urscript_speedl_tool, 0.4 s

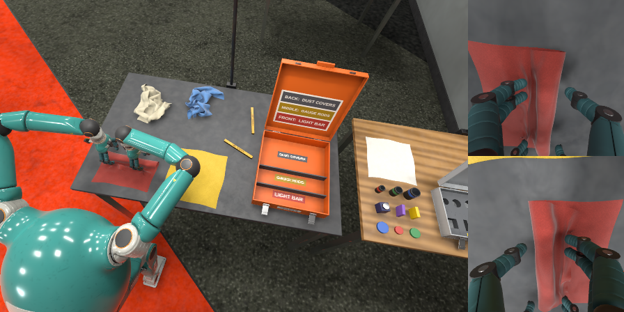R -403 1078 525, 0 100 0, -18 0 -98, 59, tips 0 -39 145, 12 37 147, -12 37 147. L -547 1079 554, 1 100 0, 18 0 98, 59, tips 0 39 145, 12 -38 147, -12 -37 146. Base. Camera 1124, 4 89 46, 100 -5 0

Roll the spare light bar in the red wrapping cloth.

speedl(in_tool([0.001, 0.007, 0.038, 0.00, 0.00, 0.00]), a=5) # right
rq_move(134) # right
set_thumb([0.000, 0.000, 0.000]) # right
set_index([0.000, 0.000, 0.000]) # right
set_middle([0.000, 0.000, 0.000]) # right
speedl(in_tool([-0.001, -0.008, 0.038, 0.00, 0.00, 0.00]), a=5) # left
rq_move(134) # left
set_thumb([0.000, 0.000, 0.000]) # left
set_index([0.000, 0.000, 0.000]) # left
set_middle([0.000, 0.000, 0.000]) # left
set_base([0.000, 0.000, 0.000])
